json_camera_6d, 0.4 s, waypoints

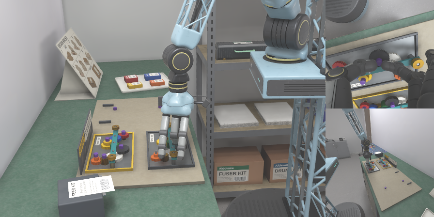R 52 107 1306, 2 94 34, -25 34 -91, 7, tips 0 -18 158, 30 110 168, 0 13 161, -30 109 169. Base. Camera 639, -3 -93 -37
{"arm": {"position": [0.052, 0.107, 1.306], "rotation": [0.969, 0.062, -0.240, -0.247, 0.337, -0.909], "gripper": 0.007, "thumb": [0.000, -0.018, 0.158], "index": [0.030, 0.110, 0.168], "middle": [0.000, 0.013, 0.161], "ring": [-0.030, 0.109, 0.169]}, "base": [0.000, 0.000, 0.000]}

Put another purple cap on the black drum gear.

{"arm": {"position": [0.052, 0.101, 1.304], "rotation": [0.969, 0.062, -0.240, -0.246, 0.337, -0.909], "gripper": 0.015, "thumb": [0.000, -0.022, 0.158], "index": [0.030, 0.117, 0.163], "middle": [0.000, 0.019, 0.161], "ring": [-0.030, 0.116, 0.164]}, "base": [0.000, 0.000, 0.000]}
